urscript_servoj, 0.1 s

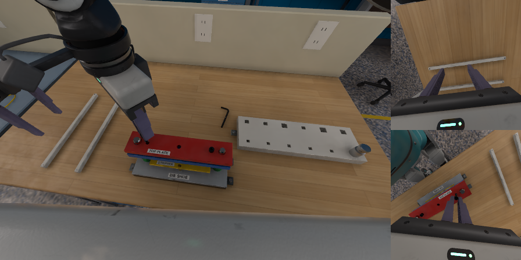R joints 115 -8 -94 87 116 -84 -41, 324 123 166, 0 0 -100, 72 70 0, 12. L joints 119 81 -117 102 -85 91 -76, 400 461 88, 0 0 -100, 99 -10 0, 73. Torso joints 342. Camera 141 3 449, 56 2 -83, 4 -100 0
servoj([2.0140, -0.1451, -1.6348, 1.5246, 2.0199, -1.4708, -0.7109]) # right
rq_move(231) # right
servoj([2.0761, 1.4168, -2.0378, 1.7804, -1.4899, 1.5869, -1.3291]) # left
rq_move(110) # left
set_torso([0.342])

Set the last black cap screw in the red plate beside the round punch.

servoj([2.0064, -0.1458, -1.6404, 1.5259, 2.0127, -1.4654, -0.7106]) # right
rq_move(255) # right
